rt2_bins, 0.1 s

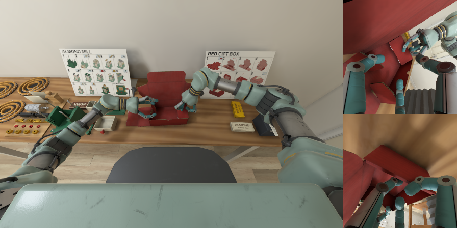R 513 -66 64, -2 32 -95, -100 -6 0, 10, tips 0 0 146, 17 9 109, -16 9 109. L 509 99 100, 15 -94 -30, 5 -30 95, 76, tips 0 47 147, 39 -23 146, -40 -23 146. Base. Head 0 55. Camera 94 0 617, 57 0 -82, 0 -100 0

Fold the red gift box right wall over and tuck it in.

0 128 127 126 113 128 128 236 128 128 128 128 128 128 128 128 128 128 128 128 128 128 128 91 128 128 128 128 128 128 128 128 128 128 128 128 128 128
